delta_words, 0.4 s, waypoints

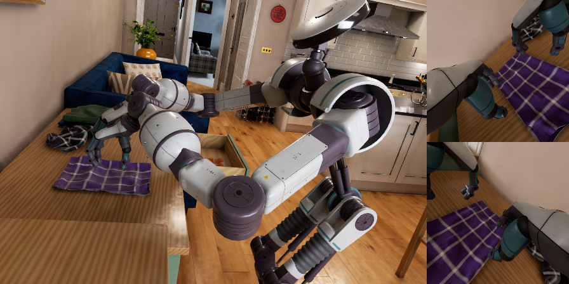R -322 498 1158, -2 100 -1, -89 -2 -46, 70, tips 21 13 153, 30 103 155, 6 103 155. L -278 497 978, 0 100 0, 99 0 -14, 70, tips 21 -13 153, 30 -103 155, 6 -103 155. Base. Camera 1436, 5 35 93, 99 -15 0

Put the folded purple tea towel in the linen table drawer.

R left 5 down 58 near 2 cw 5 tipright 1 open 1t500500500i500500500m500500500 L left 25 down 59 away 33 ccw 4 open 1t500500500m500500500 B500500500
